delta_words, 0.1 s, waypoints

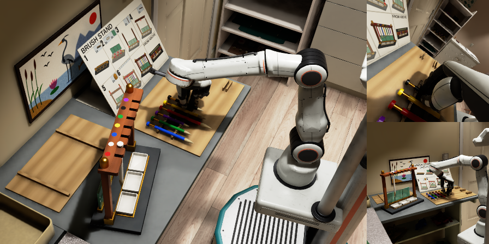R 95 1224 1264, 0 100 0, 45 0 89, 14, tips 21 48 177, 34 82 178, 9 83 178, -14 57 94, -31 55 85. Base. Camera 2159, 5 73 69, 100 -7 0

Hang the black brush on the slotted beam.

R right 0 tipleft 1 close 7t500501499i500494500m500495500r500500500l501500499 B500500500
